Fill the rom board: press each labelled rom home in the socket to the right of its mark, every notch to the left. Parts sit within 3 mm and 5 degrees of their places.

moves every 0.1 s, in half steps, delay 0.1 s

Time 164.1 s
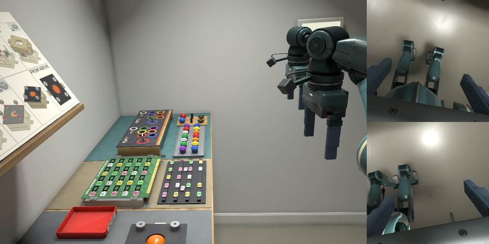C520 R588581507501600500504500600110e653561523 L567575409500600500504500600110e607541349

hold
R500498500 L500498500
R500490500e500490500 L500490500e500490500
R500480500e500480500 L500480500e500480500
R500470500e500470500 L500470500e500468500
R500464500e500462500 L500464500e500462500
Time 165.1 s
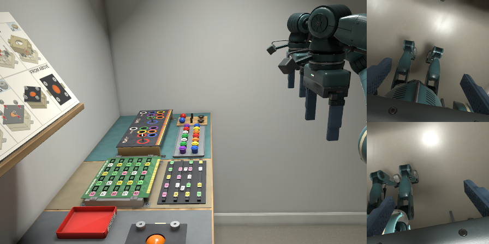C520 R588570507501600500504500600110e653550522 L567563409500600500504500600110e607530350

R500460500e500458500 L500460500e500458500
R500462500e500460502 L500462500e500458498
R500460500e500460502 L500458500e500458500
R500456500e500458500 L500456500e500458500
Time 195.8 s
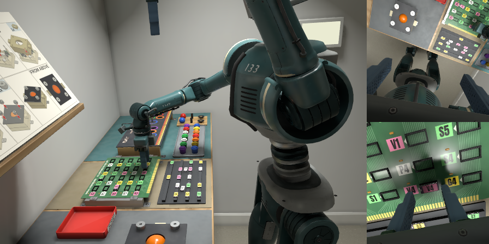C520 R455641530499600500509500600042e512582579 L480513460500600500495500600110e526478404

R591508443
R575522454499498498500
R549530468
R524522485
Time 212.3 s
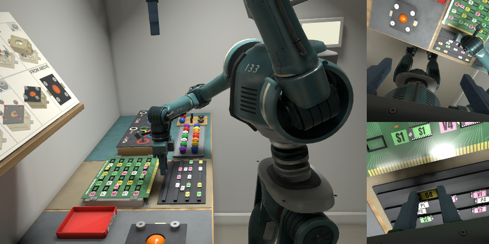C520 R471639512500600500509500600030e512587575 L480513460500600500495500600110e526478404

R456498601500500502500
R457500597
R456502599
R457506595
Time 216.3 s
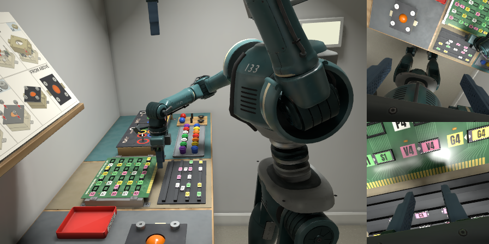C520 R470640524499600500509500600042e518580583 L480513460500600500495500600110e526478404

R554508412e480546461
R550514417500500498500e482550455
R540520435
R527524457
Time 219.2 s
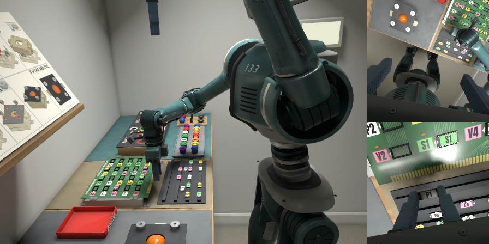C520 R464640501501600500509500600030e503590565 L480513460500600500495500600110e526478404

R399500495e460494454
R400500495
R400500495
R399502495
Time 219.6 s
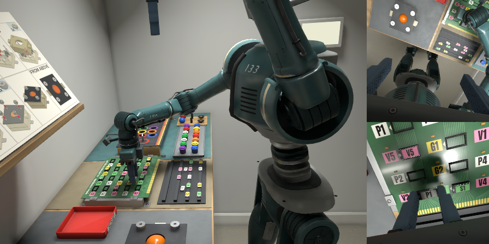C520 R444640500501600500508500600030e494588555 L480513460500600500495500600110e526479404

R403508494500500502500
R423514496
R445518497
R471514499
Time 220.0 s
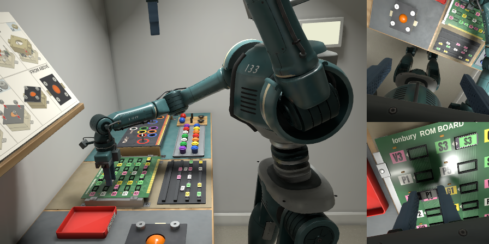C520 R424641498501600500509500600030e486583542 L480513460500600500495500600110e526479404

hold
hold
hold
R500508502
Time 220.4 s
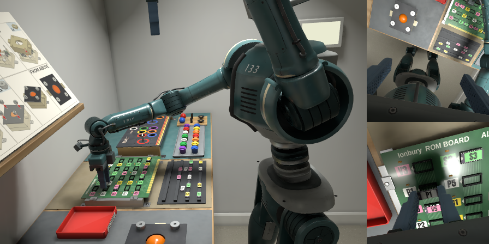C520 R421643498500600500508500600030e484582538 L480513460500600500495500600110e526479404

R497514503
R498516501
R500516500
R500522500
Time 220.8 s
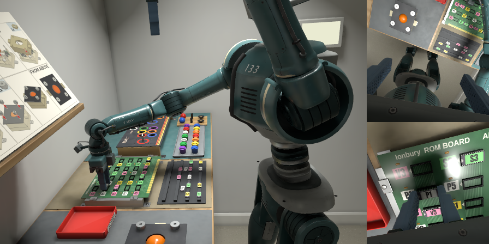C520 R420645499500600500508500600030e484583538 L480513460500600500495500600110e526479404

R500528502
R500530502500500500500
R500524502
R502512500
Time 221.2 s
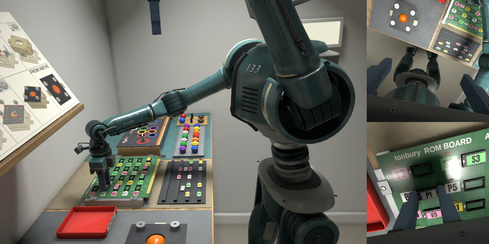C520 R420646499499600500508500600031e484583537 L481512460500600500495500600110e526478404

R502498500
R502494500
hold
R500494500
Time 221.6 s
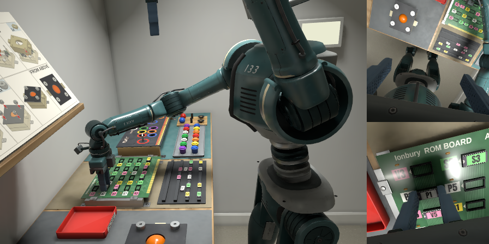C520 R420646499500600500508500600030e484583538 L480513460500600500495500600110e526479404

hold
hold
R500494500500500500512
hold
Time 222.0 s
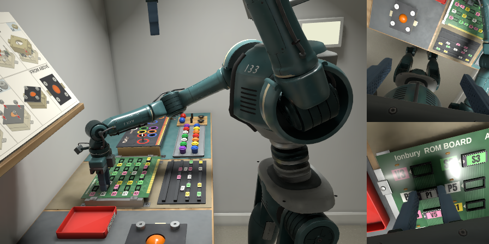C520 R420646499500600500508500600030e484583538 L480513460500600500495500600110e526479404

hold
hold
R500500500
R502490500
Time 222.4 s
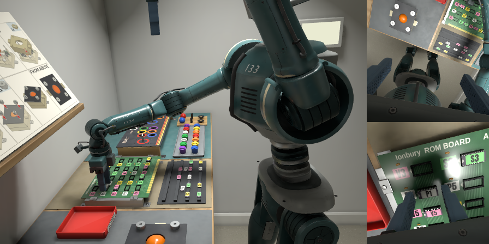C520 R420645499499600500508500600042e484583538 L480513460500600500495500600110e526479404

R506478501500504500500
R525478508500528500500e514512528
R548486513500558500500e529526544
R567494520500584500500e541534555
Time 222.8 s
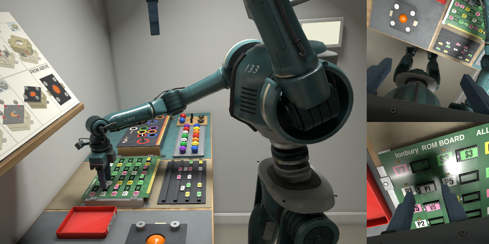C520 R422641499499600500516500599042e485583541 L480513460500600500495500600110e526479404

R573496521500600498500e545536552
R577500522499606498500
R577502520499608498500
R575502520500610498500
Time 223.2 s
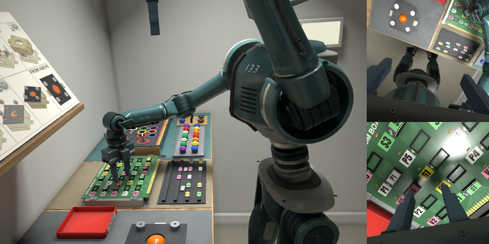C520 R437640503500600500574500567042e495591552 L480513460500600500495500600110e526478404

R575502520500610498500e556538532
R575500522500610500500e554524539
R577500522500610500500e551512545
R575500522500608498500e547500546
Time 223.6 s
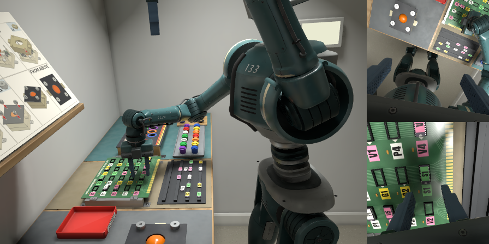C520 R453640508500600500600500495042e506597560 L480513460500600500495500600110e526478404

R577502520499610498500e550502542
R575502520498610500500e552498543
R577504520500608500500e557504538
R574508519500604498500
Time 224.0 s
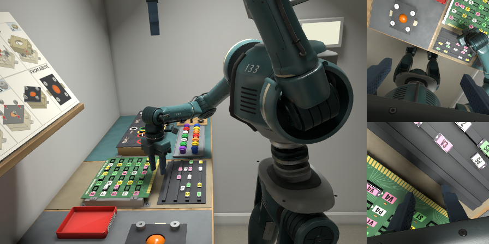C520 R469641513500600500567500426042e517597570 L480513460500600500495500600110e526479404

R572516519500598498500
R554522517500578500500
R537526511500558500500
R518518504500532498500
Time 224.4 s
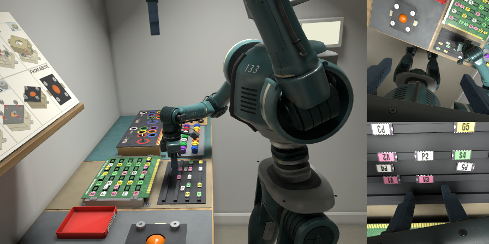C520 R483643517499600500505500400042e529600575 L480513460500600500495500600110e526479404

hold
hold
R500500500500500500500
R500500500
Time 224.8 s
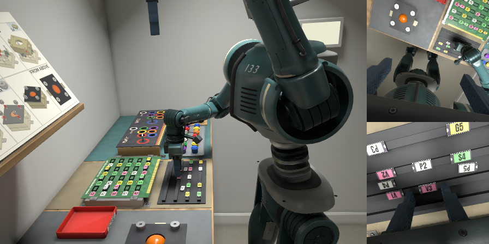C520 R485645517500600500491500400042e532601575 L480513460500600500495500600110e526479404

R500502500
R500514500
R500526500
R500524500
R500516500500500500472
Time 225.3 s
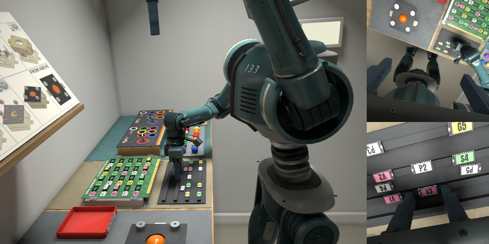C520 R485649517500600500491500400042e532601575 L480513460500600500495500600110e526479404

hold
hold
R500500498
R500498498
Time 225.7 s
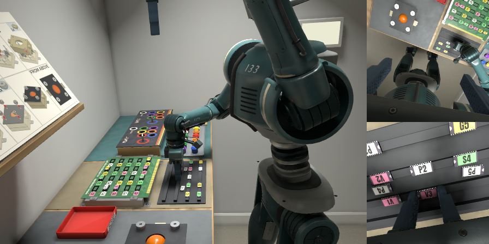C520 R485650517500600500491500400031e533601575 L480513460500600500495500600110e526479404

R500486500
R496470499500496500500
R479458495500472500500
R457454490500442500500
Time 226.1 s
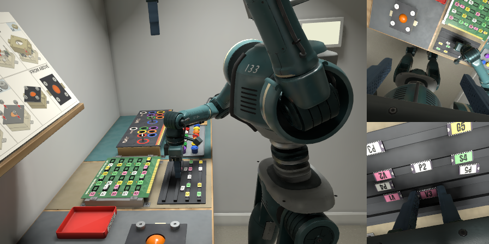C520 R485646517500600500494500400030e532601575 L480513460500600500495500600110e526479404

R435464487500416500500
R420478483500402500500
R412488479498394500500
R410496479498392501500
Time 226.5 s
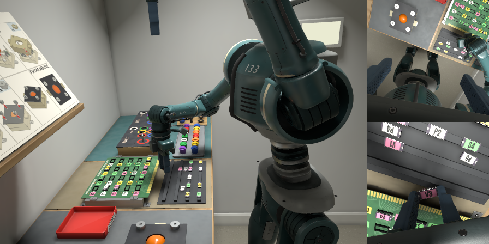C520 R471640514501600500553500415030e519597572 L480513460500600500495500600110e526479404

R410500479500390502500
R410500481500390502500e440480459
R410498481500392502500
R410498479500390502500
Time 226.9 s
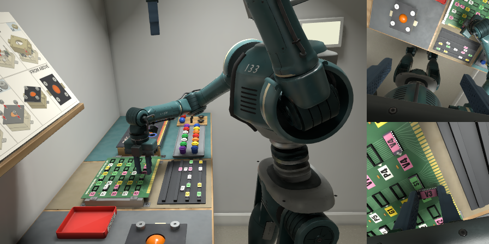C520 R452640509501600500597499478030e505592565 L480513460500600500495500600110e526478404

R410498479500390502500
R410500479500390502500
R410500481500390502500
R410500481500392502500
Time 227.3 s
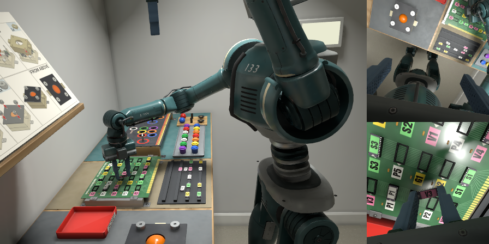C520 R433640505501600500585499553030e492585554 L480513460500600500495500600110e526478404

R410502479500396502500
R414508480500402502500
R432514484500422502500
R453518491500442502500
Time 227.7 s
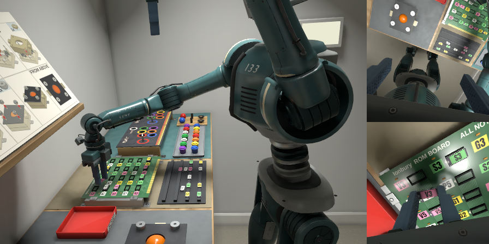C520 R415640501501600500528500596030e482577538 L480513460500600500495500600110e526478404

R477514495500468502500
hold
R500502500502498500500
hold
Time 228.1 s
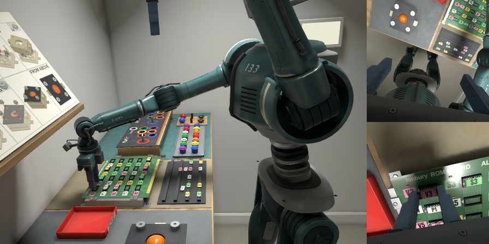C520 R410642499500600500509500600030e479575528 L480513460500600500495500600110e526478404

R500500500500500500500
R500502500
R500508500
R502514500
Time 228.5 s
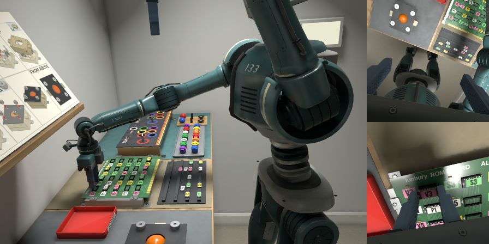C520 R410643500500600500509500600030e479575528 L480513460500600500495500600110e526478404

R500516500500498502500
R500516500
R500520500500500500500
R500528500
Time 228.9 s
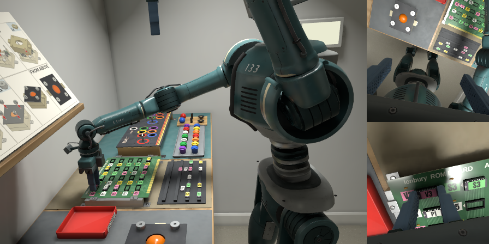C520 R411645500499600500508500600030e480576527 L480513460500600500495500600110e526478404

R500530500
R500524500
R500512500
R500498500
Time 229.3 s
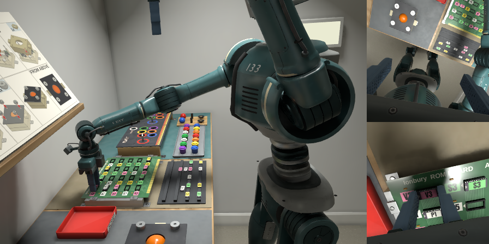C520 R411646500499600501508499600030e479575525 L481513460500600500495500600110e526478404

R500494500
hold
hold
R500494500500500500512
hold
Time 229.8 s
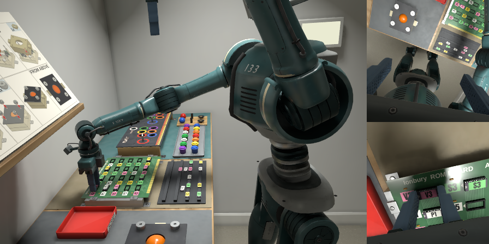C520 R411646500500600500508500600030e479576527 L480513460500600500495500600110e526478404

hold
hold
R500500500
R500490500
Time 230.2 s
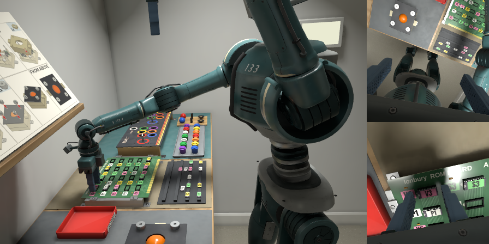C520 R411645500500600500508500600042e479575527 L480513460500600500495500600110e526478404

R504478501
R528478511e515516559
R554486523
R576494534
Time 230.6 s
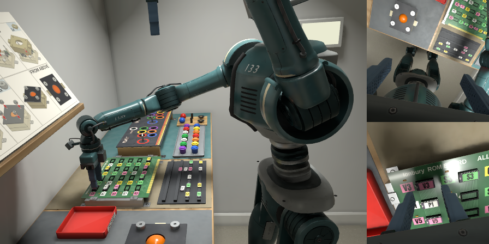C520 R414641501499600500508500600042e480576532 L480513460500600500495500600110e526478404

R591496540
R601500542
R603500543
R603502543
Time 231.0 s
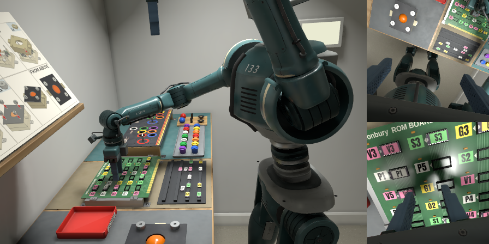C520 R433640509499600500508500600042e490581555 L480513460500600500495500600110e526479404

R603502543
R605502543
R605502543
R605502543
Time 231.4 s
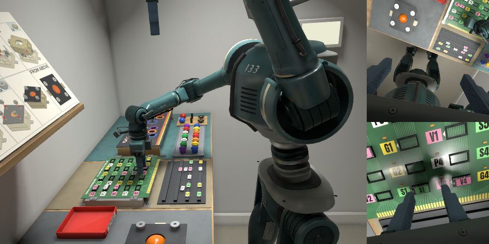C520 R454640518499600500508500600042e503581572 L480513460500600500495500600110e526479404

R602502540
R602506540
R601510542
R586518537
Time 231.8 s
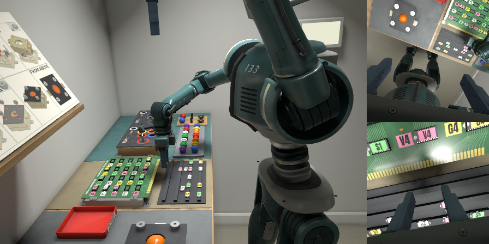C520 R476641527499600500508500600042e518575586 L480513460500600500495500600110e526479404

R560526524
R534524512500502498500
hold
hold
